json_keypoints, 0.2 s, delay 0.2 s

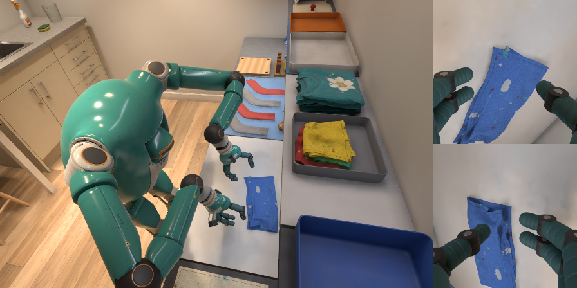R 452 -149 72, 58 6 -81, -81 -9 -58, 31, tips 0 -24 145, 12 23 147, -12 24 147. L 443 62 78, 44 7 -90, 75 52 41, 68, tips 0 43 146, 12 -42 147, -12 -42 147. Base. Camera 526 -557 877, -20 67 -71, 97 22 -7
{"right": {"points": [382.2, -156.3, 169.5, 472.3, -147.1, 86.7, 431.1, -151.5, 57.1], "thumb": [0.0, -24.5, 145.4], "index": [11.5, 23.5, 146.6], "middle": [-11.5, 23.6, 146.6]}, "left": {"points": [390.2, 54.1, 185.9, 475.9, 85.0, 96.2, 409.8, 38.9, 60.5], "thumb": [0.0, 43.1, 145.5], "index": [11.5, -42.0, 146.6], "middle": [-11.5, -42.2, 146.8]}, "base": [0.0, 0.0, 0.000]}

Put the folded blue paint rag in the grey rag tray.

{"right": {"points": [382.1, -162.4, 175.4, 471.0, -153.3, 91.3, 429.7, -157.9, 62.4], "thumb": [0.0, -24.9, 145.7], "index": [11.5, 23.4, 146.7], "middle": [-11.5, 23.8, 146.8]}, "left": {"points": [408.3, 46.6, 193.7, 482.1, 80.9, 95.1, 423.0, 20.4, 69.4], "thumb": [0.0, 43.4, 145.5], "index": [11.5, -42.6, 146.6], "middle": [-11.5, -41.9, 146.7]}}
